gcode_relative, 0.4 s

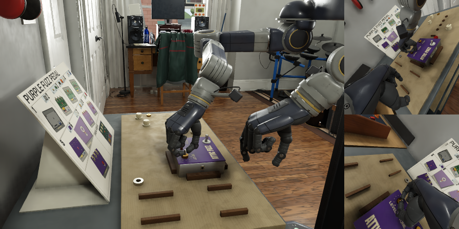R 525 67 64, -3 -2 -100, 90 43 -3, 1, tips 18 35 107, 18 59 108, 6 44 74, -10 40 66, -21 39 60. L 397 226 132, 2 -1 -100, -91 42 -2, 28, tips 15 -17 124, 15 -76 125, 6 -43 74, -10 -40 66, -21 -39 59. Base. Camera 669 680 405, -17 -93 -34, -99 17 1

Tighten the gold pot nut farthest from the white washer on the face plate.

T1 G91 G1 X0.4 Y0.8 Z-2.0 A0.1 B0.0 C32.8 S1.1
T2 G91 G1 X0.0 Y-0.3 Z0.1 A0.0 B0.0 C0.0 S27.5
